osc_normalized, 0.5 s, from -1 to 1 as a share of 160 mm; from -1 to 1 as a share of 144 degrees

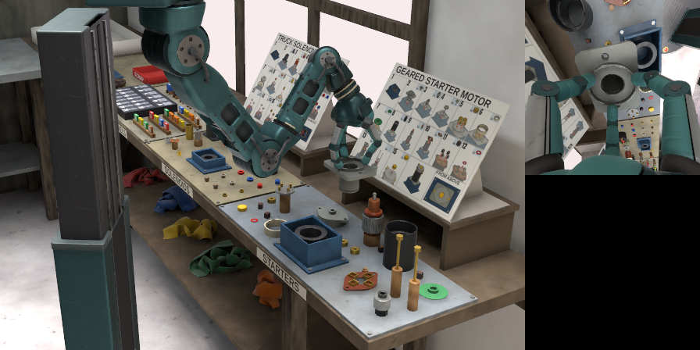R 443 247 245, 0 0 -100, -98 20 0, 58, tips 0 -36 151, 33 19 152, -33 19 152. Base. Camera 340 -1473 951, -6 91 -40, 100 6 0

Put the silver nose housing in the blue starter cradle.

[-0.002, 0.003, -0.059, 0.000, 0.000, 0.000, 0.42, 0.000, 0.000, 0.000, 0.000, 0.000, 0.000, 0.000, 0.000, 0.000, 0.000, 0.000, 0.000]
